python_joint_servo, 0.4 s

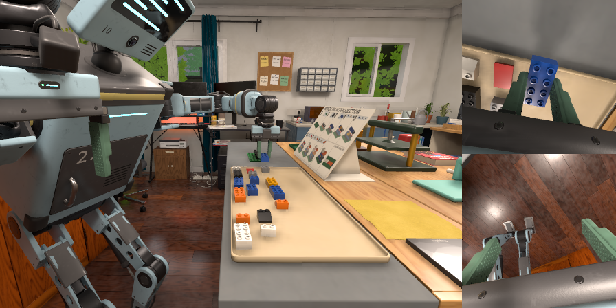R joints 150 65 -95 122 -68 101 -121, 404 -298 1002, -1 0 -100, 0 -100 0, 110. L joints 129 79 -96 109 92 -91 -35, 448 446 870, -1 0 -100, 91 43 -1, 30. Torso joints 334. Base. Camera 689 -438 1097, -39 89 -24, 91 41 1
right.servo_j([2.620, 1.135, -1.661, 2.133, -1.195, 1.757, -2.117])
right.gripper.move(0.110)
left.servo_j([2.253, 1.383, -1.674, 1.905, 1.603, -1.584, -0.611])
left.gripper.move(0.030)
torso.move(0.334)
base.move(0.000, 0.000, 0.000)

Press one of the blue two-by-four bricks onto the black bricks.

left.servo_j([2.220, 1.575, -1.631, 1.833, 1.581, -1.605, -0.882])
left.gripper.move(0.001)
